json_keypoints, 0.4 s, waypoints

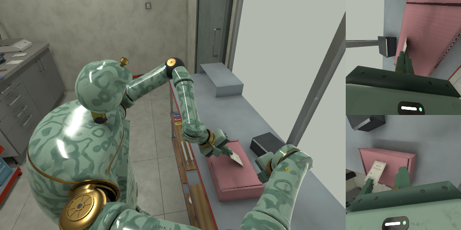R 623 -127 135, 9 41 -91, 24 -89 -38, 0. L 553 7 137, 74 -3 -67, -67 3 -74, 0. Base. Camera 265 -480 722, 11 80 -59, 99 -16 -4
{"right": {"points": [613.0, -175.6, 244.1, 620.9, -117.8, 138.8, 625.8, -135.6, 131.3]}, "left": {"points": [464.2, 11.0, 218.2, 546.1, 7.3, 130.0, 559.6, 6.7, 144.8]}, "base": [0.0, 0.0, 0.000]}

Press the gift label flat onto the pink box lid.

{"right": {"points": [602.0, -113.9, 224.2, 610.3, -56.1, 118.9, 615.0, -74.1, 111.4]}, "left": {"points": [446.4, 12.5, 184.9, 528.4, 8.8, 96.7, 541.8, 8.2, 111.5]}, "base": [-0.1, 0.0, 0.000]}
